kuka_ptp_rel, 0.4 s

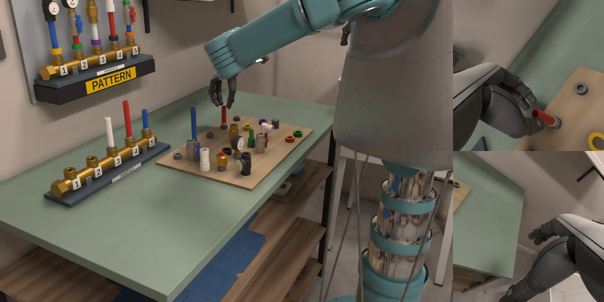R joints 17 39 3 144 39 -110 31, 378 -293 261, 0 0 -100, 100 0 0, 96, tips 15 -12 123, 21 106 124, 4 106 125. L joints 64 17 -76 74 27 -68 68, 593 90 96, 0 0 -100, -100 -10 0, 25, tips 15 -27 125, 21 -66 125, 4 -66 125. Torso joints 375. Base. Camera -410 901 529, 70 -57 -42, -64 -77 -1

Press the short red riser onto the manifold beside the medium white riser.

R: PTP_REL {A1 0.00, A2 0.00, A3 0.00, A4 0.05, A5 0.00, A6 -0.03, A7 0.03}
L: PTP_REL {A1 -3.49, A2 -2.38, A3 -0.81, A4 -6.70, A5 -3.44, A6 6.09, A7 0.44}
L: GRIP(22.9)
L: SET_thumb({thumb_x 0.0, thumb_y -1.9, thumb_z 0.0})
L: SET_index({index_x 0.0, index_y 1.8, index_z 0.0})
